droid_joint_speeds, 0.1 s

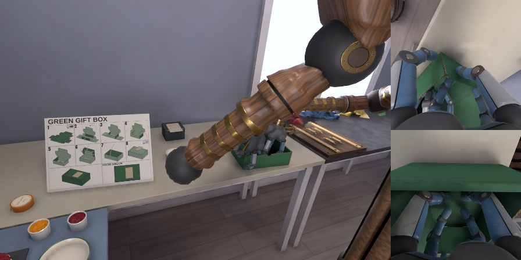R joints 45 58 -106 109 58 -76 -60, 555 -51 25, 2 19 -98, -63 76 14, 39, tips 0 -29 178, 30 0 179, 0 30 179, -30 0 179. L joints 64 46 -116 129 19 -90 -29, 531 108 67, 42 -5 -90, 13 99 0, 13, tips 0 14 180, 70 0 179, 0 -18 177, -82 0 179. Torso joints 396. Base. Camera -239 662 632, 84 -32 -44, -34 -94 4

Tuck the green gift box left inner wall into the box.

[0.00, 0.00, 0.00, -0.01, 0.00, 0.00, 0.00, 0.75, 0.000, 0.000, 0.000, 0.000, 0.000, 0.000, 0.000, 0.000, 0.000, 0.000, 0.000, 0.000, 0.10, 0.06, -0.17, 0.03, -0.18, 0.18, 0.01, 1.00, 0.000, -0.044, -0.013, 0.000, 0.000, 0.000, 0.000, 0.000, 0.000, 0.023, -0.002, -0.006, 0.000, 0.000, 0.000, 0.00]
